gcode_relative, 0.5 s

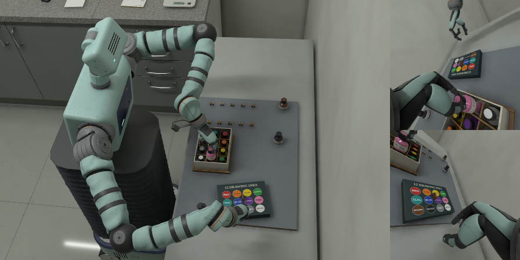R 549 -337 118, 0 0 -100, 71 71 0, 15, tips 13 20 104, 13 59 105, 6 36 62. L 418 -60 127, 1 0 -100, -86 50 -1, 9, tips 13 -24 104, 13 -54 105, 5 -38 53. Base. Camera 623 -1014 1482, -16 60 -78, 99 15 -9

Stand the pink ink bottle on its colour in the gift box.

T1 G91 G1 X0.0 Y0.0 Z0.0 A0.0 B0.0 C0.0 S14.8
T2 G91 G1 X0.4 Y-1.1 Z-37.5 A0.0 B-0.4 C0.0 S0.0
